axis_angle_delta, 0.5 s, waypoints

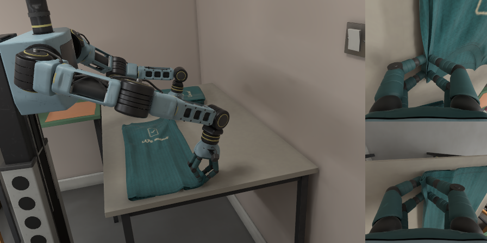R 504 -170 26, -29 -3 -96, -95 -10 30, 1, tips 19 -11 128, 19 6 127, -19 8 128, -19 -8 128. L 456 423 27, -30 -3 -95, -95 -10 30, 0, tips 19 11 128, 19 -6 127, -19 -8 128, -19 9 128. Base. Camera 374 -1155 643, 8 92 -38, 99 -12 -9

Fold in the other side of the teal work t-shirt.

right position: 0.4 0.1 -0.1; rotation: 0.10 -0.96 0.26 0.1; gripper: 0.0; thumb: 0.0 2.3 -1.3; index: 0.0 -3.2 -2.5; middle: 0.0 -3.4 -2.6; ring: 0.0 3.5 -2.7
left position: 0.6 0.1 0.0; rotation: 0.64 -0.66 -0.38 0.2; gripper: 0.0; thumb: 0.0 -2.4 -1.4; index: 0.0 3.2 -2.5; middle: 0.0 3.5 -2.7; ring: 0.0 -3.6 -2.7
